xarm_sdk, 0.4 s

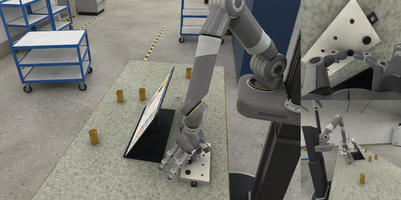R 328 355 27, 0 0 -100, 64 77 1, 15, tips 0 -22 158, 30 122 159, 0 16 160, -30 123 159. Base. Camera 232 1167 854, 26 -80 -54, -95 -30 -2
arm.set_servo_cartesian([328.4, 355.4, 26.9, 179.7, 0.1, 140.4])
arm.set_gripper_position(81)
arm.move_thumb(0.0, -21.8, 157.6)
arm.move_index(30.3, 122.4, 158.8)
arm.move_middle(0.0, 16.0, 159.6)
arm.move_ring(-30.3, 122.5, 158.5)
base.move(0.0, 0.0, 0.0)

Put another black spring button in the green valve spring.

arm.set_servo_cartesian([328.0, 355.3, 32.1, 179.7, 0.1, 140.4])
arm.set_gripper_position(0)
arm.move_thumb(0.0, -18.7, 156.9)
arm.move_index(30.3, 110.2, 168.5)
arm.move_middle(0.0, 11.1, 157.9)
arm.move_ring(-30.3, 110.1, 168.3)
